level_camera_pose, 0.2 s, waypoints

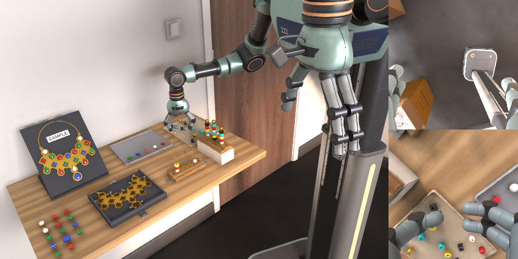R -106 659 1162, 0 100 0, -100 0 3, 21, tips 0 -20 130, 12 18 131, -12 18 131. L 162 244 427, 0 100 0, -29 0 96, 126, tips 0 75 145, 12 -74 147, -12 -74 147. Base. Camera 739, -4 49 87, 100 8 0
R473665540500600500400500503021t500500500i500500500m500500500 L541561357500600500471500596126t500500500i500500500m500500500 B500500500

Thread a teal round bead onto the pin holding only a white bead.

R476668552500600500400500493021
